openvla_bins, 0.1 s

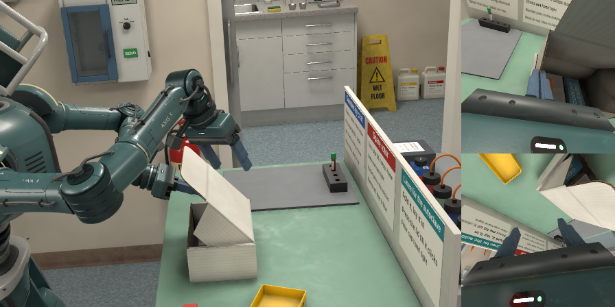R 0 21 1363, 43 74 52, -75 -2 66, 76. L -77 95 1636, 95 27 13, 3 37 -93, 2. Base. Camera 1716, -7 -93 -37

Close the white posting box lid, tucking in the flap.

124 120 145 114 110 120 177 128 128 128 128 128 128 0 128 128 128
